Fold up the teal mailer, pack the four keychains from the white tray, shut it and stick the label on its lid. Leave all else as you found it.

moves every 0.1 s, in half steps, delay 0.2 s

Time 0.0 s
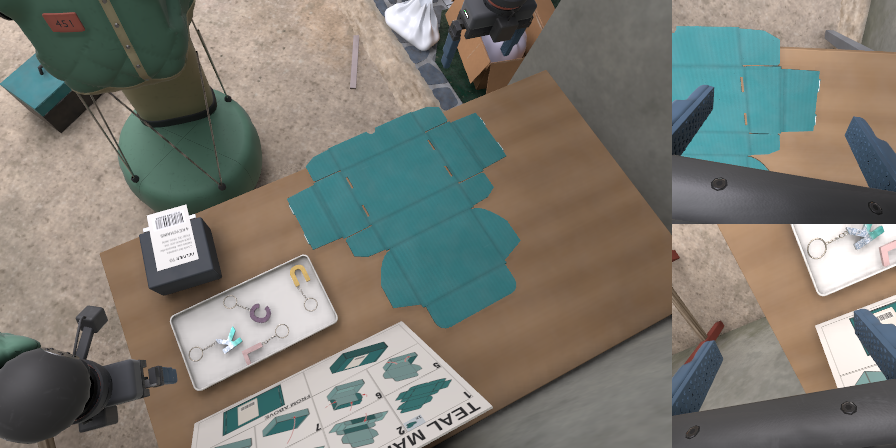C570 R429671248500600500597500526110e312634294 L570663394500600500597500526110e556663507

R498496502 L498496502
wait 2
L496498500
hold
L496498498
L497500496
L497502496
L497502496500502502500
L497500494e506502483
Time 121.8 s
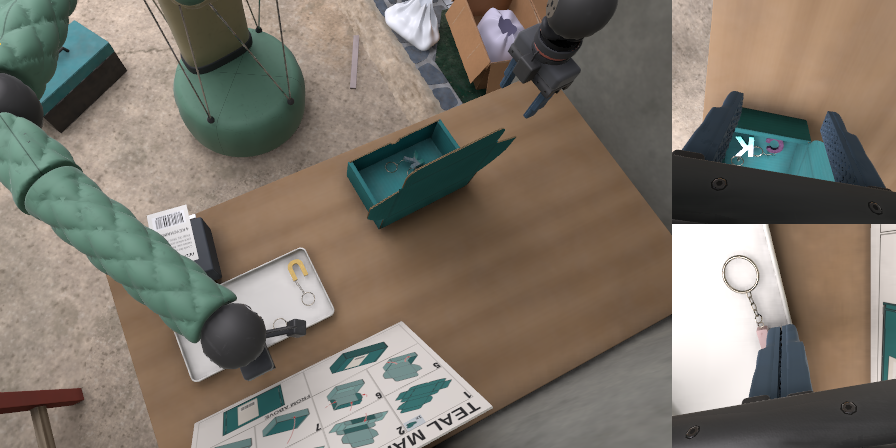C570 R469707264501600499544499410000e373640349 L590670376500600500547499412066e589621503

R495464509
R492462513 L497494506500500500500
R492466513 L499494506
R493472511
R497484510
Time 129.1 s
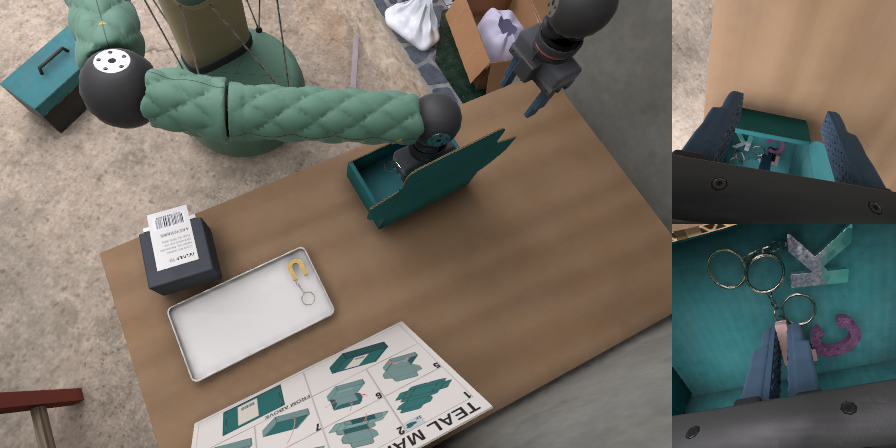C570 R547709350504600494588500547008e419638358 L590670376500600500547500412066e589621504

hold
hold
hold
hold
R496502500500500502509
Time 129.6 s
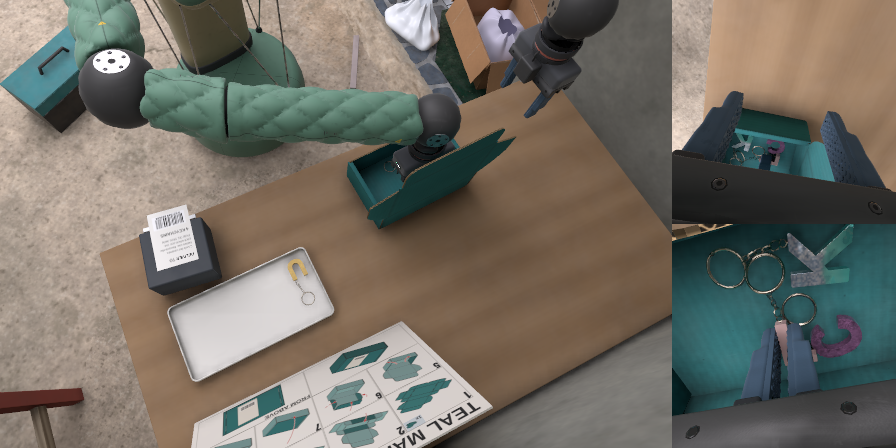C570 R547709350504600494588500547008e419638358 L590670376500600500547500412066e588621503

hold
hold
R498498500500500500500
R498492502
R496464503
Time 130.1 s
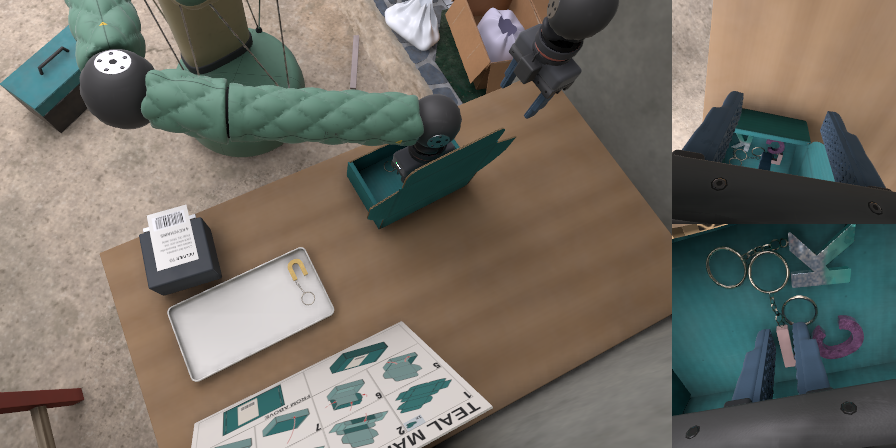C570 R547709350503600494588500547016e419638358 L590670376500600500547500412066e588621503

R492430503
R480398502e494462503
R460392497e478456499
R430416483502500500500e451472488
R401452466504502500500e424492479
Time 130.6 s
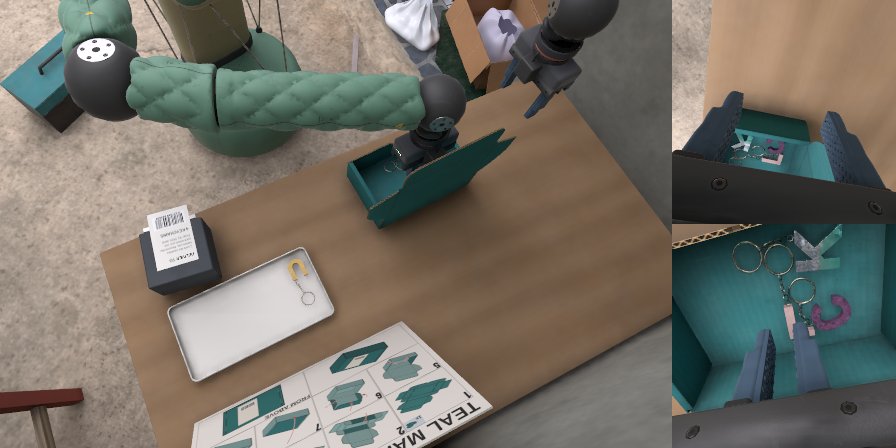C570 R543691350503600493588500547017e414629358 L590670376500600500547500412066e589621504

R387478456504502502500e412506475
R381492455504502502500e408512477
R383498455e406514480
R381498453504502502500e407518484
R385496452e415518489
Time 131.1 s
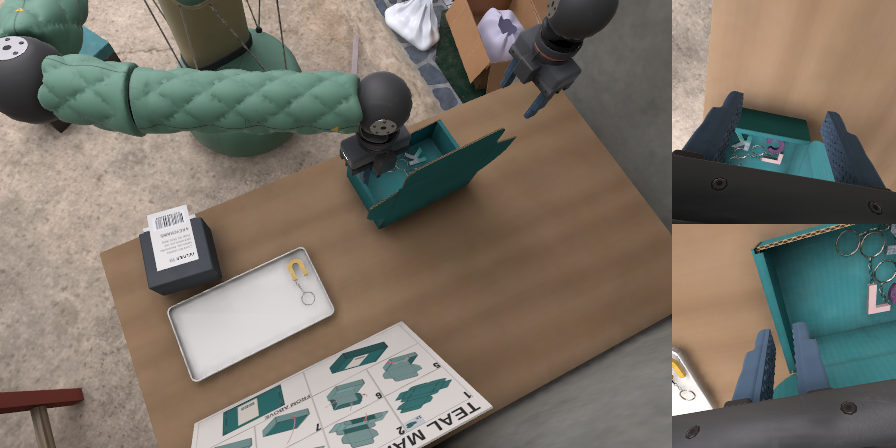C570 R511685338502600496589500546017e386627352 L590670376500600500547500412066e589621504

R389496440504502502500e416518494
R413496421e448518496
R438498402502502502500e482518496
R465506391502502502500e515518496
R481518389502500502500
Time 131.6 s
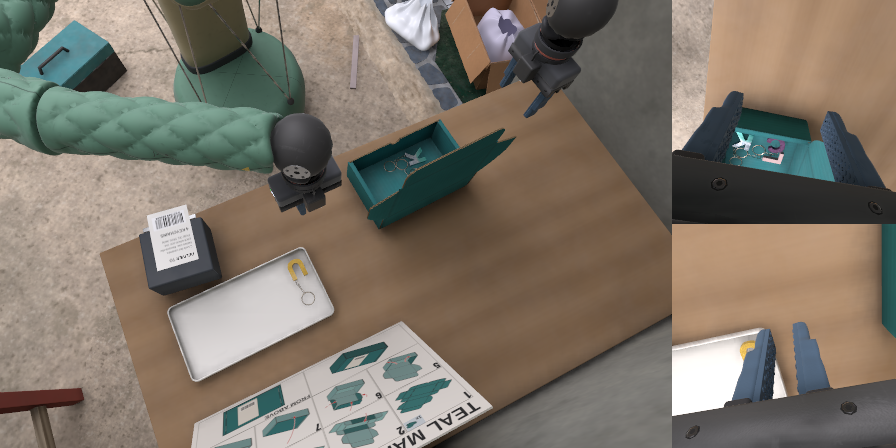C570 R489685320501600499590500545017e365629351 L590670376500600500547500412066e589621504

R491536422
R495546457
R500528486
R500508500
hold
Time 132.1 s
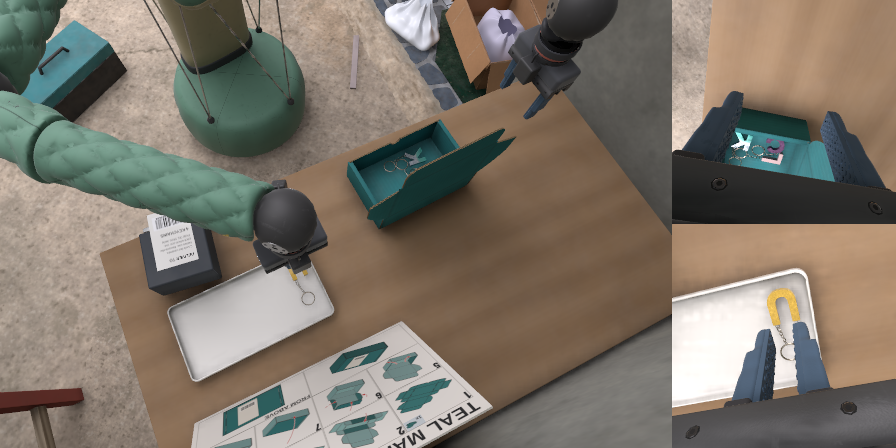C570 R486694301500600500590500545017e367635350 L590670376500600500547500412066e589621504

hold
hold
hold
R502498500
hold
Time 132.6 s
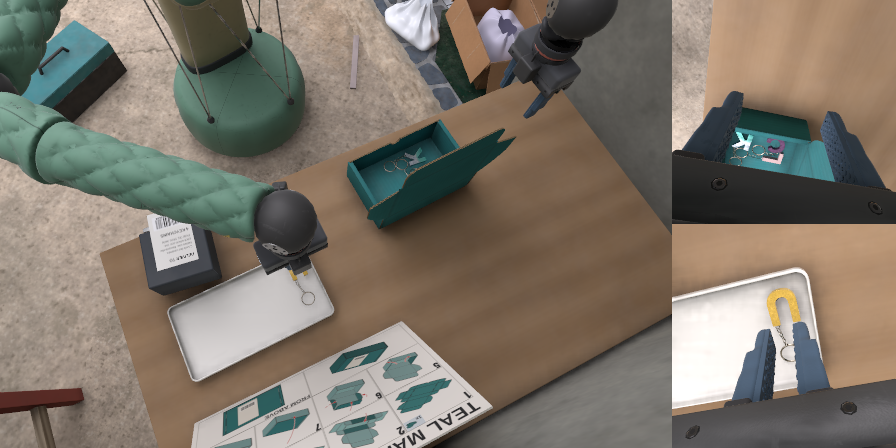C570 R486694302500600500590500545017e367635350 L590670376500600500547500412066e589621504

hold
R498502502
R489528493
R482554484e511530495
R485556488
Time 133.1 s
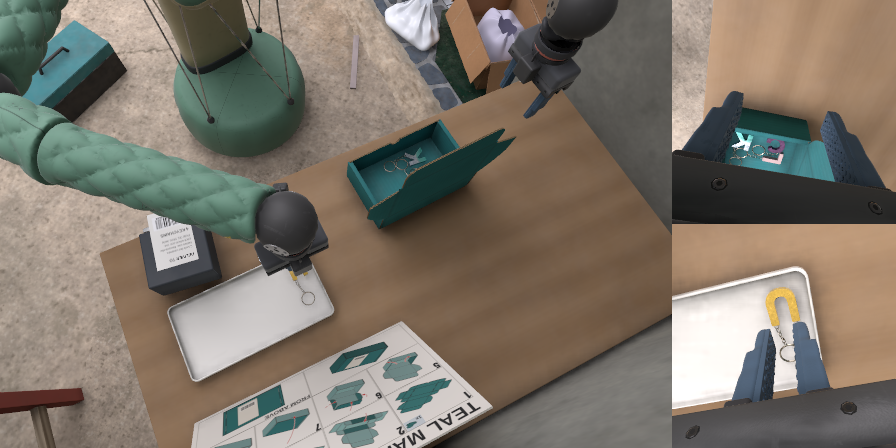C570 R485696301500600499590500545017e367636349 L590670376500600500547500412066e589621504

R496544498
R500528502500500500500
R500516504
R500508504
R500506502
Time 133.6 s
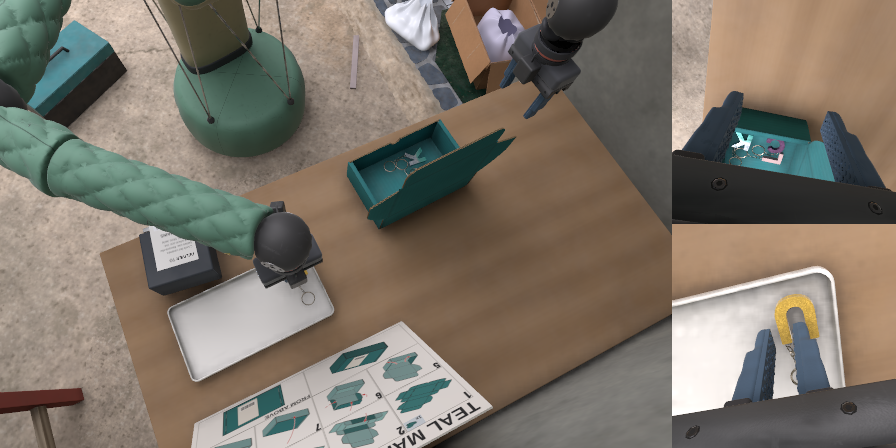C570 R484708299500600500590500544017e366641349 L590670376500600500547500412066e589621504

R500504502
R500504502
hold
hold
hold
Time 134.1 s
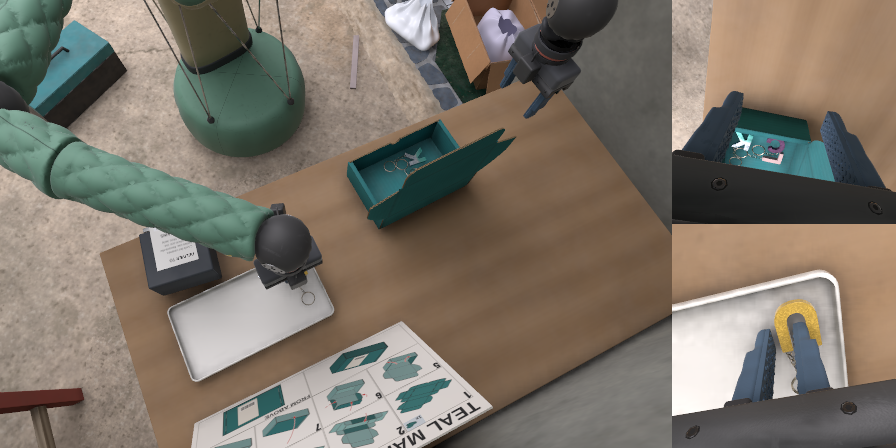C570 R484710299500600500590500544017e367642349 L590670376500600500547500412066e589621504

hold
hold
hold
R500494504
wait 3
R498498502500500500496
hold
R500496502
R500496502500500500497
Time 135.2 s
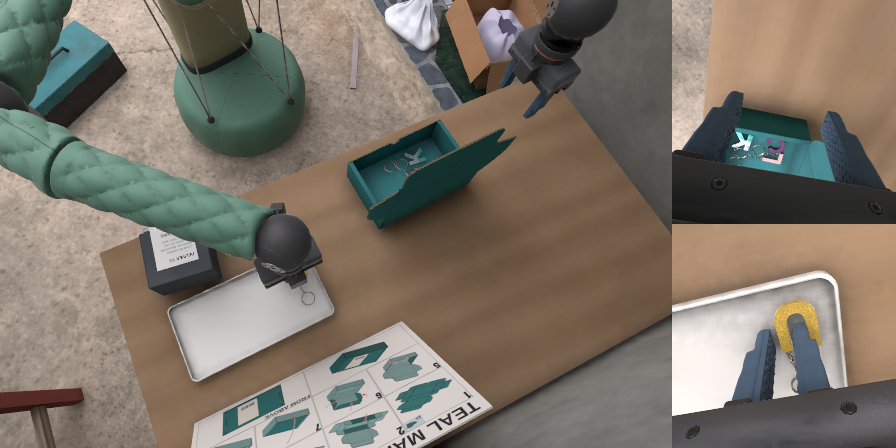C570 R483710299500600500590500544015e366642349 L590670376500600500547500412066e589621504

R500496502
R500496502500500500497
hold
hold
hold
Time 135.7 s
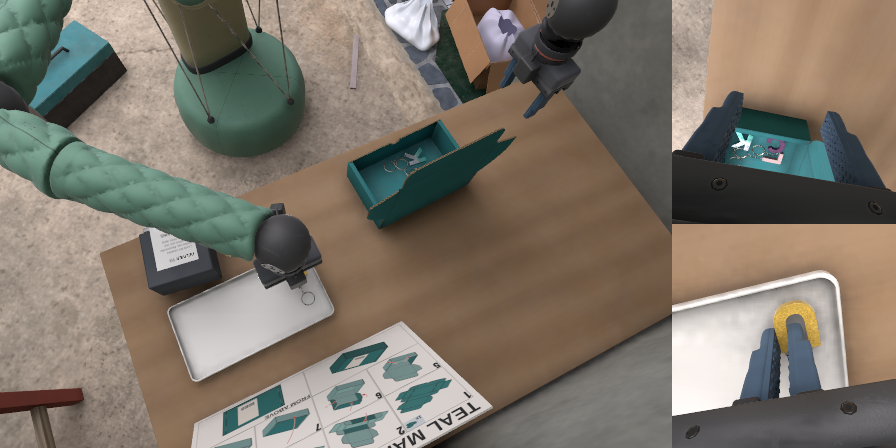C570 R483710299500600500590500544008e366642349 L590670376500600500547500412066e589621504

hold
R500460502e520492500
R500422502e520474502
R501384506e517456506
R504372515498500500500e521454507
R521374543e527456507
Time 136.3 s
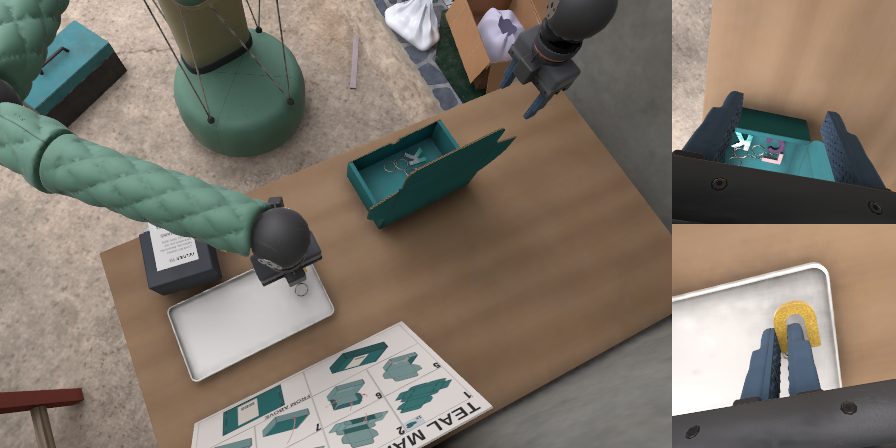C570 R483693299500600500590500544008e366635350 L590670376500600500547500412066e589621504

R537402575496498500500e532466506
R552442601496498500500e538476505
R562470618496498498500e544484503
R568488621e556490503
R578490620498500498500e570490505
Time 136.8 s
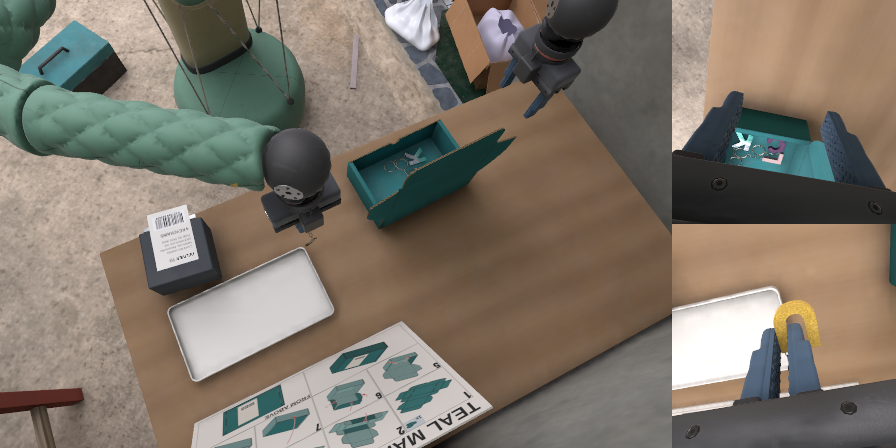C570 R496675323502600496589500546008e370625352 L590670376500600500547500412066e589621504

R590492600496500498500e592492507
R607498584496498498500e614502510
R617512563e625508515
R615536546
R583574526
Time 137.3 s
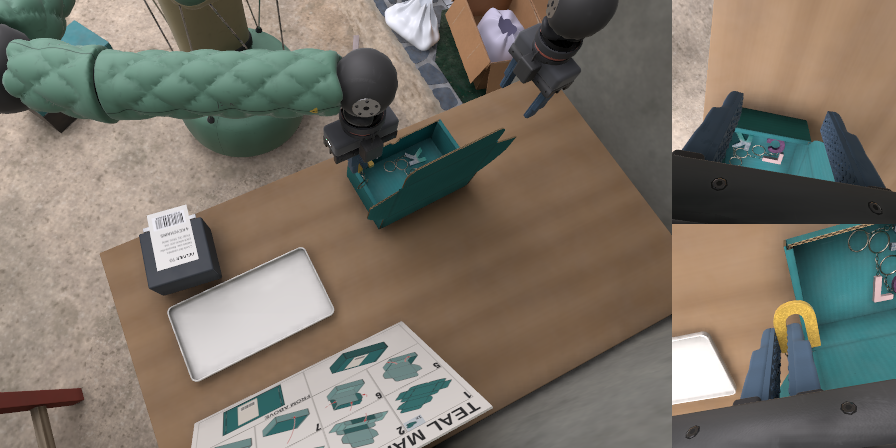C570 R521675344503600494589500546008e392621354 L590670376500600500547500412066e589621503

R549608512e564562502
R514606500498500498500
R500590498
R492568497
R488556499
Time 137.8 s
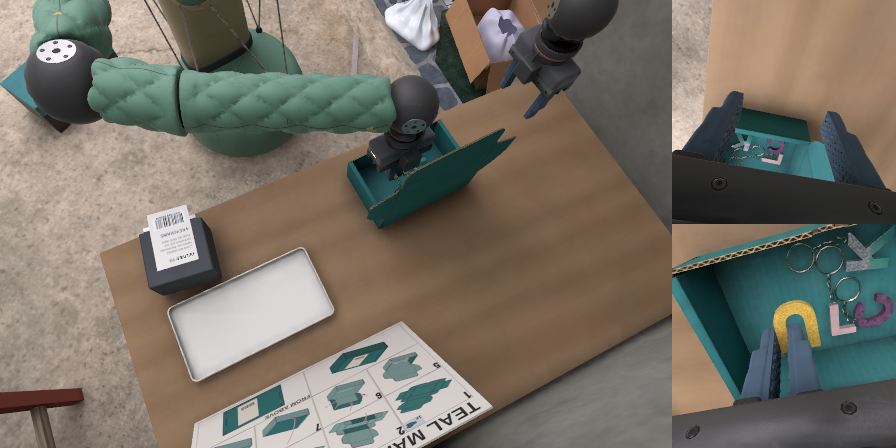C570 R533701347503600494589500546008e405632355 L590670376500600500547500412066e588621503

R486538500e504528497
R486524500e504518499
R490516499
hold
hold
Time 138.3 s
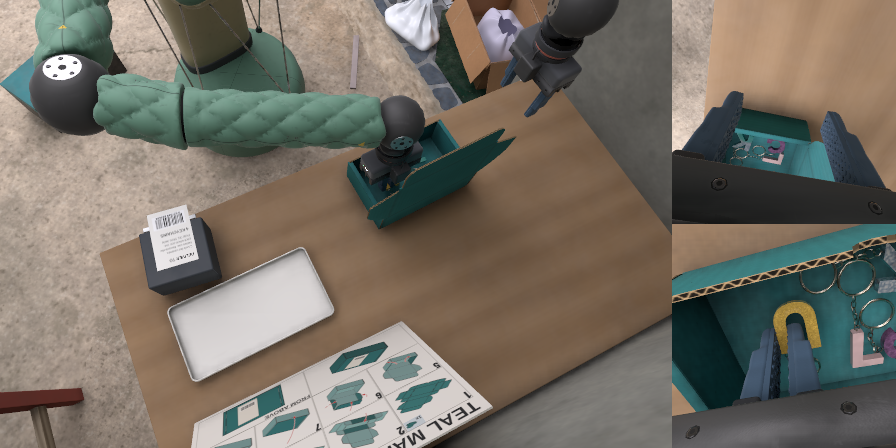C570 R531709348503600494589500546008e403637353 L590670376500600500547500412066e589621504

hold
R496498500500500500506
hold
hold
hold
R498488502
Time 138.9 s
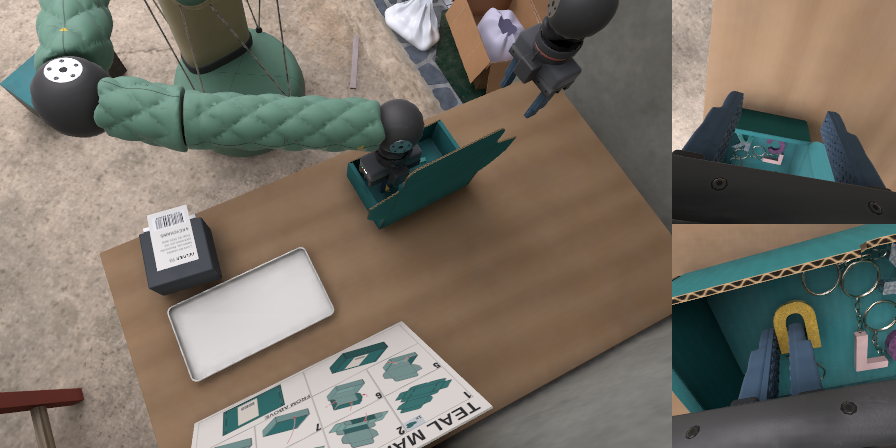C570 R531710347503600494589500546014e403637353 L590670376500600500547500412066e589621504

R498448502
R498406502
R498384502e513458510
R498392502e513458512
R498432500
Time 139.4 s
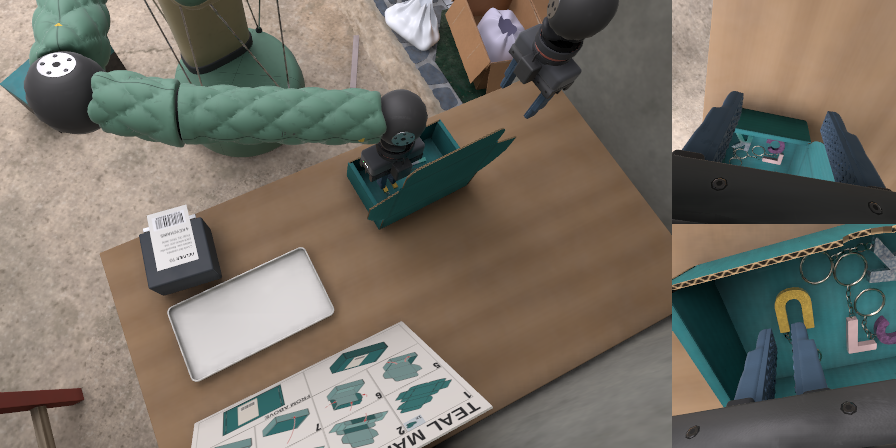C570 R531694347503600494589500546014e402630354 L590670376500600500547500412066e589621504

R498474500
hold
hold
hold
hold
